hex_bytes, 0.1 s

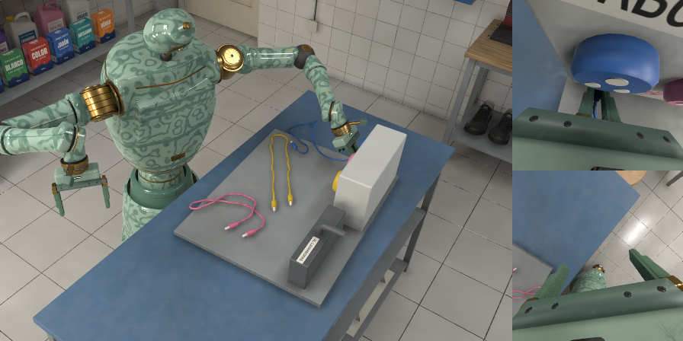R -426 1070 1059, 7 98 -19, -96 1 -28, 110. L 417 1234 1493, 52 79 -32, -52 -1 -86, 14. Base. Camera 2057, 3 65 76, 100 -4 0

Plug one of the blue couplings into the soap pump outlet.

7FD8037FE800800800000800800800800800800FF0800800800
